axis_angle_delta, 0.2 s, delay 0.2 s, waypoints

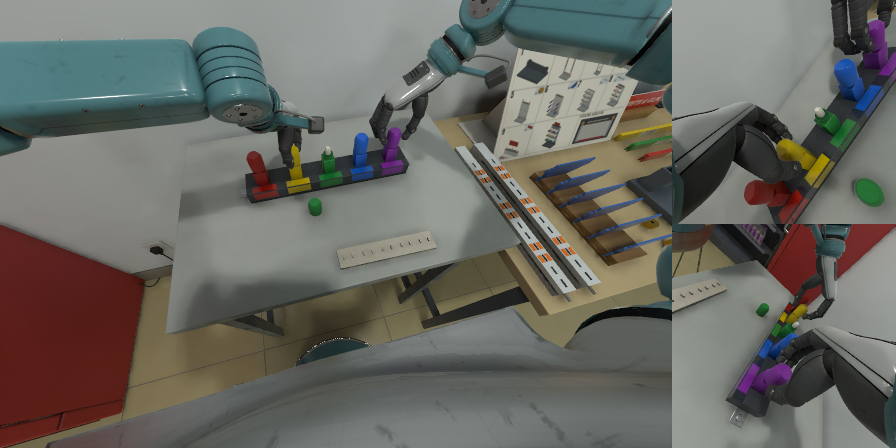R 553 -242 94, -1 0 -100, 9 100 0, 34, tips 15 22 125, 24 71 125, 6 71 125. L 551 -15 95, -1 1 -100, -96 28 1, 33, tips 15 -23 124, 24 -71 125, 6 -71 125. Base. Camera 186 -16 423, 48 -12 -87, -25 -97 0

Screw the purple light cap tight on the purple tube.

right position: 0.1 0.1 0.0; rotation: 0.00 0.00 1.00 51.5; gripper: 3.5; thumb: 0.0 -0.1 0.0; index: 0.0 -0.1 0.0; middle: 0.0 0.0 0.0
left position: 0.1 -0.1 0.1; rotation: -0.01 -0.01 1.00 55.9; gripper: 3.3; thumb: 0.0 0.1 0.0; index: 0.0 0.0 0.0
base: 0.0 0.0 0.0
